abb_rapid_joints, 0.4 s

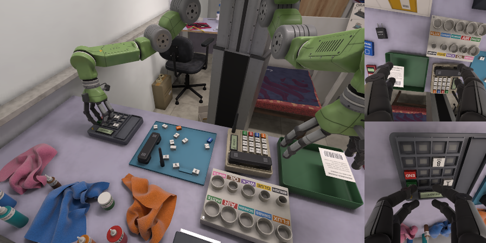R joints 18 4 42 48 160 104 19, 572 -302 66, 20 17 -97, -34 93 9, 30, tips 18 -24 146, 18 22 146, -18 21 146, -18 -21 146. L joints 37 -25 86 53 118 150 -164, 393 429 217, 0 0 -100, 42 -91 0, 126, tips 18 74 147, 18 -74 147, -18 -74 147, -18 74 147. Torso joints 774. Base. Camera 805 339 579, -57 -47 -68, -61 79 -3
T_ROB_R: MoveAbsJ [18.5,4.0,42.0,48.3,160.1,104.4,19.3], vmax, fine, tool0;
T_ROB_R: g_MoveTo 29.8;
T_ROB_R: Set_thumb [18.2,-23.5,146.2];
T_ROB_R: Set_index [18.4,22.3,145.8];
T_ROB_R: Set_middle [-18.4,21.3,146.0];
T_ROB_R: Set_ring [-18.4,-21.0,146.0];
T_ROB_L: MoveAbsJ [36.7,-25.0,86.0,52.9,118.1,150.2,-163.7], vmax, fine, tool0;
T_ROB_L: g_MoveTo 126.1;
T_ROB_L: Set_thumb [18.4,74.0,146.6];
T_ROB_L: Set_index [18.4,-74.1,146.5];
T_ROB_L: Set_middle [-18.4,-74.1,146.5];
T_ROB_L: Set_ring [-18.4,74.1,146.5];
Set_torso [774.2];
Set_base [0.0,0.0,0.0];

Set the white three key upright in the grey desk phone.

T_ROB_R: MoveAbsJ [6.2,-8.3,51.4,57.8,147.4,117.1,33.1], vmax, fine, tool0;
T_ROB_R: g_MoveTo 25.6;
T_ROB_R: Set_thumb [18.3,-21.4,146.1];
T_ROB_R: Set_index [18.4,21.8,146.4];
T_ROB_R: Set_middle [-18.4,21.5,146.5];
T_ROB_R: Set_ring [-18.4,-21.3,146.6];
T_ROB_L: MoveAbsJ [36.8,-25.3,86.2,53.0,118.1,150.2,-163.8], vmax, fine, tool0;
Set_base [0.1,0.0,0.0];
